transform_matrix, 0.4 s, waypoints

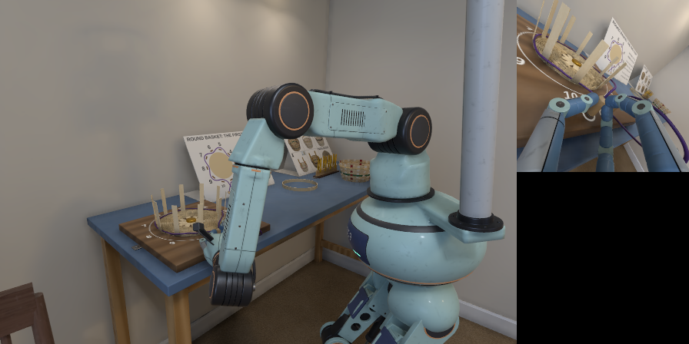R 445 14 855, 19 -98 -1, -97 -19 17, 8, tips 0 -16 146, 8 7 145, -2 9 143. Base. Camera 349 749 1198, -1 -97 -23, -100 1 0
matrix: 0.170 -0.966 0.194 0.445 0.023 -0.193 -0.981 0.014 0.985 0.172 -0.010 0.855; gripper: 0.008; thumb: 0.000 -0.016 0.146; index: 0.008 0.007 0.145; middle: -0.002 0.009 0.143
base: 0.000 0.000 0.000

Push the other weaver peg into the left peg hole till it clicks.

matrix: 0.173 -0.966 0.194 0.445 0.021 -0.194 -0.981 0.014 0.985 0.174 -0.013 0.846; gripper: 0.021; thumb: 0.000 0.012 0.130; index: -0.019 -0.011 0.120; middle: 0.018 -0.011 0.122
